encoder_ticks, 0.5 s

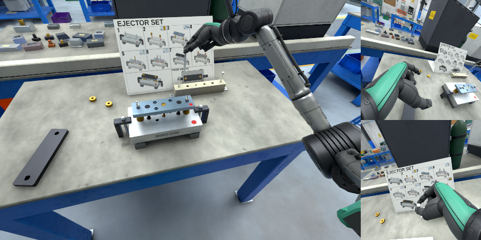R joints 54 38 -21 94 54 -65 59, 662 -192 244, 25 71 -66, 94 -33 0, 1, tips 15 34 125, 16 56 126, 6 45 63, -10 43 56, -22 42 51. L joints 84 92 -80 101 143 -40 7, 518 327 231, 6 -84 -54, -100 -8 0, 54, tips 15 0 124, 15 -93 126, 6 -44 74, -10 -40 66, -22 -39 60. Torso joints 229. Base. Head -15 39. Camera 144 -22 479, 65 -20 -73, -26 -97 4
2658,2479,1808,3114,2665,1310,2722,1,15,34,125,16,56,126,6,45,63,-10,43,56,-22,42,51,3005,3090,1142,3195,3671,1597,2126,54,15,0,124,15,-93,126,6,-44,74,-10,-40,66,-22,-39,60,229,0,0,2048,1878,2492

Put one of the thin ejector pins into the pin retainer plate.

2645,2449,1798,3152,2845,1263,2547,0,16,47,121,18,43,122,6,45,63,-11,43,56,-22,42,51,3006,3090,1142,3196,3670,1597,2126,54,16,0,124,15,-93,126,6,-44,74,-10,-40,66,-21,-39,60,229,0,0,2048,1878,2491
